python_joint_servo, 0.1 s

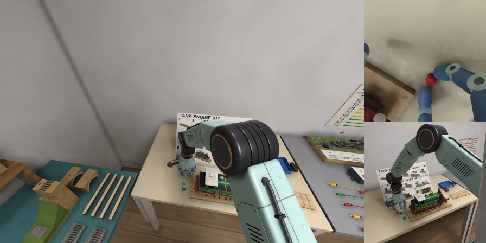R joints -27 44 86 0 51 27, 442 265 23, -17 0 -99, 99 1 -17, 65, tips 0 -80 146, 18 10 147, -18 10 146. Torso joints 256. Base. Camera 58 224 716, 77 12 -63, 16 -99 0
arm.servo_j([-0.478, 0.769, 1.498, 0.007, 0.888, 0.468])
arm.gripper.move(0.065)
arm.move_thumb(0.000, -0.080, 0.146)
arm.move_index(0.018, 0.010, 0.147)
arm.move_middle(-0.018, 0.010, 0.146)
torso.move(0.256)
base.move(0.000, 0.000, 0.000)

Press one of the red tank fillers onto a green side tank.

arm.servo_j([-0.477, 0.776, 1.498, 0.007, 0.880, 0.467])
arm.move_index(0.019, 0.011, 0.146)
